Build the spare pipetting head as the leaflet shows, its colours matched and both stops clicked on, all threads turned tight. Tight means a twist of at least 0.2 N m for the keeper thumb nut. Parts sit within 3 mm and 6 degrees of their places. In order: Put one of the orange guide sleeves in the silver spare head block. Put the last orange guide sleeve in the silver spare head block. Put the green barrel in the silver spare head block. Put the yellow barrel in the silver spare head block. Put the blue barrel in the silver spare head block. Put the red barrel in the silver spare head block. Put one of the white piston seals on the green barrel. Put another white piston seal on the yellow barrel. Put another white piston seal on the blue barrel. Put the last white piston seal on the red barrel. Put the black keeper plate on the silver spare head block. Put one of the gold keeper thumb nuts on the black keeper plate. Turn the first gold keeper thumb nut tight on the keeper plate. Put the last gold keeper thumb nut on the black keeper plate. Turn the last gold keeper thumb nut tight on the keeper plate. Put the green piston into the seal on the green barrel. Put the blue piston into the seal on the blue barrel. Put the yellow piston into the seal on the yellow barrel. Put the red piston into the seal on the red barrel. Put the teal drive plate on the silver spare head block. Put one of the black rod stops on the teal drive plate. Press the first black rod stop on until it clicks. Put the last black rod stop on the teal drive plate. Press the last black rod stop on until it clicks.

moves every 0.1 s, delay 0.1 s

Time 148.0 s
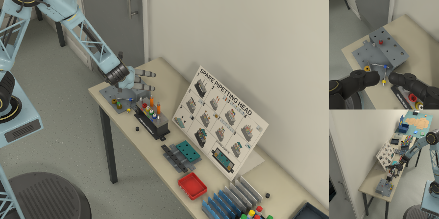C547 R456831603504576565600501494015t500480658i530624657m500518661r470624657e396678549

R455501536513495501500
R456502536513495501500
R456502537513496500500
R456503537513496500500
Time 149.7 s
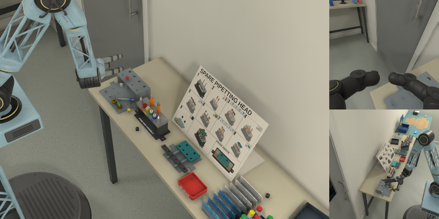C547 R420833634490547588599501511015t500480658i530624657m500518661r470624657e412688555

R500500490502481501500
R500501490502480501500
R500503490502479501500
R499505490502479501500
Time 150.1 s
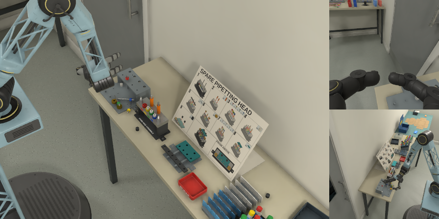C547 R419833630469544584594501534015t500480658i530624657m500518661r470624657e416691553

R499512491501480501500
R499520492501481501500
R499532493502483501500
R499543493502487501500
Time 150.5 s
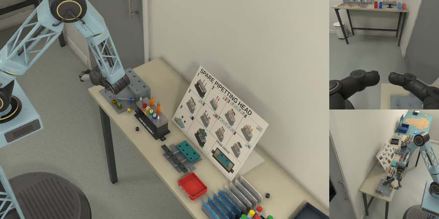C547 R418837626447542573581500559015t500480658i530624657m500518661r470624657e425698555

R499551494501491500500
R499550496500494500500e534544511
R499540498e524535510
R499527499499498500500
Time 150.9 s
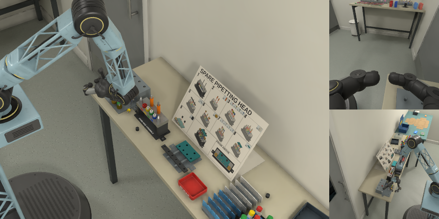C547 R417856623436540566571500570015t500480658i530624657m500518661r470624657e440716559

R500513499
R500505500
hold
hold
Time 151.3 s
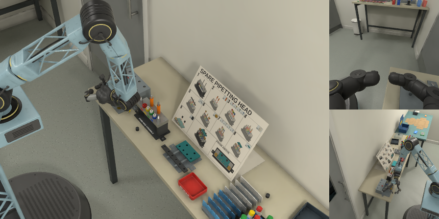C547 R417863623435540564570500571015t500480658i530624657m500518661r470624657e445723561

hold
R503503503
R506507506
R510507509
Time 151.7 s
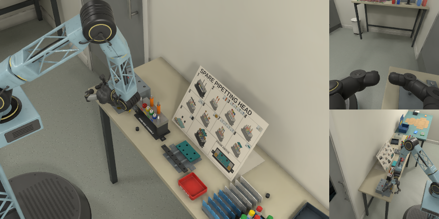C547 R418864624435540564570500571015t500480658i530624657m500518661r470624657e445723561

R511504509
R511501508
R510501507
R507502505
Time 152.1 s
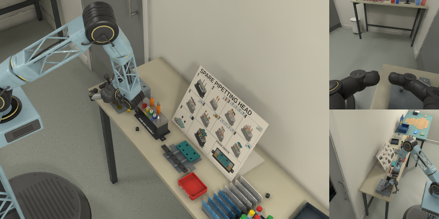C547 R422866627435540564570500571015t500480658i530624657m500518661r470624657e446726562

R503503502
R500503500
R500503500
R500502500r500499501
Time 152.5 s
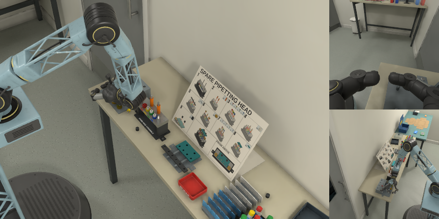C547 R423867628435540564570500571015t500480658i530624657m500518661r470624657e447727563

hold
hold
hold
hold
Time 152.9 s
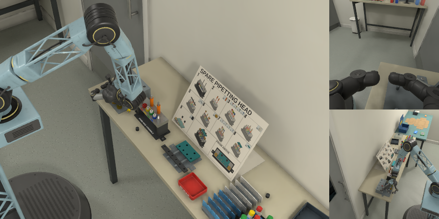C547 R424867628435541564570500571015t500480658i530624657m500518661r470624657e447727563

R497501498
R493501495
R491500494r500499501
R491500494
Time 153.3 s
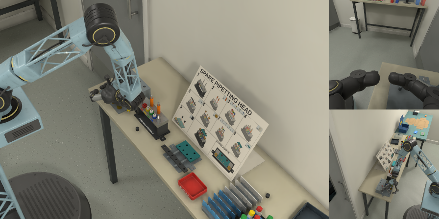C547 R422867627435541564570499571015t500480658i530624657m500518661r470625657e447727562

R491500494
R491500494r500499501
R493500494
R494499496
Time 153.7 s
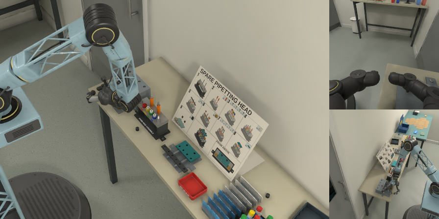C547 R419867624435541564570499571015t500480658i530624657m500518661r470625656e447726561

R496497497
R498494499
R500491499
R499489500
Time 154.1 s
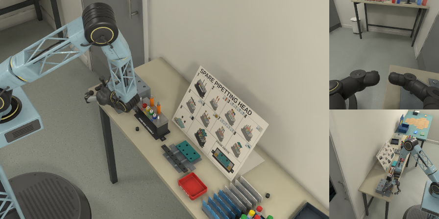C547 R417866623435541564570500571015t500480658i530624657m500518661r470624657e446725560

R499492500r500501500
hold
hold
hold
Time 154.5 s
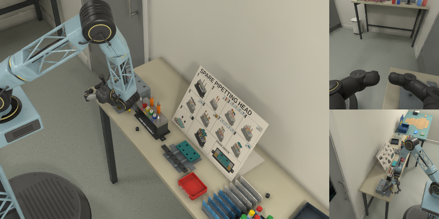C547 R417863623435541564570500571015t500480658i530624657m500518661r470625657e444722560

hold
R500491500e495492502
R500481500e489483502
R502471502500499498500e481473502
R504469503499497497500
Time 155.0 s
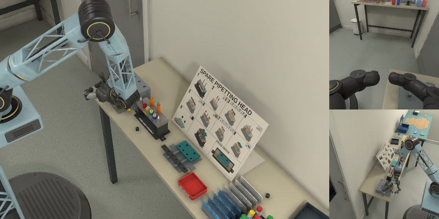C547 R417860623435540564570500571015t500480658i530624657m500518661r470624658e442719560

R507475506497492493500
R508487507495489490500
R509496509494487487500
R510498509494487487500
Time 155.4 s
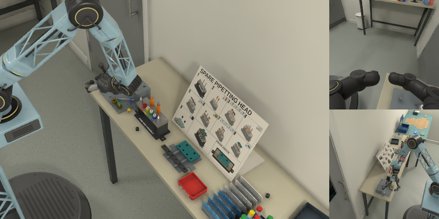C547 R419850625433549557564497577015t500480658i530624657m500518661r470624658e433708564

R511498509494487487500
R510498509493487487500
R511499510493486487500
R510498510494486487500
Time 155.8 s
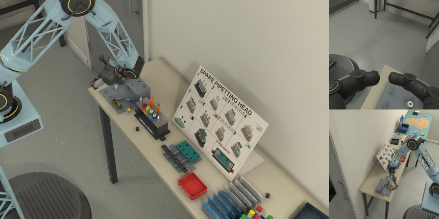C547 R424850628435565540548495588015t500480658i530624657m500518661r470624658e425702573

R510499510494487486500
R510498509494487486500
R509498509495487486500
R509499509496487486500
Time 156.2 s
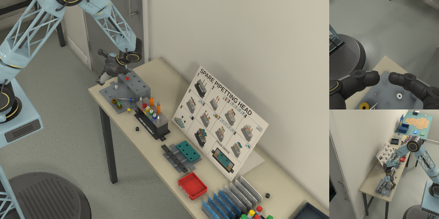C547 R428850631442579522530496595015t500480658i530624657m500518661r470624658e417698582

R510499509498487486500
R509498509500487485500
R509499509501487485500
R509499507502487485500
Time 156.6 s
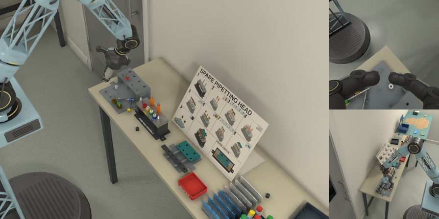C547 R432850634455589510511495599015t500480658i530624657m500518661r470624658e410694587

R509499508502486486500
R509499508502486485500
R508499507501487485500
R508500507501487485500
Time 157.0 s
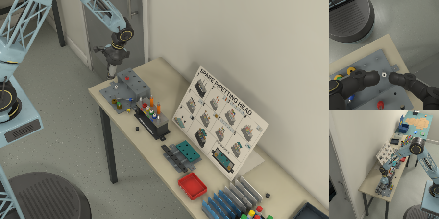C547 R437850637472596505491492599015t500480658i530624657m500518661r470624658e403691590

R508501506501487485500
R507504506502488486500
R506514506502490488500
R507525505501493491500
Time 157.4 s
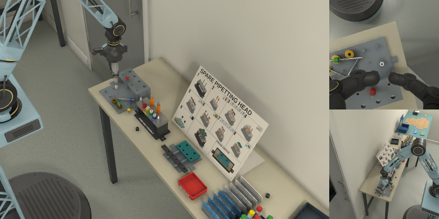C547 R440851640491600503472494596015t500480658i530624657m500518661r470624658e396688592

R504539503500496495500
R502544501e519525524
R500538500e517522519
R500526500e512516513
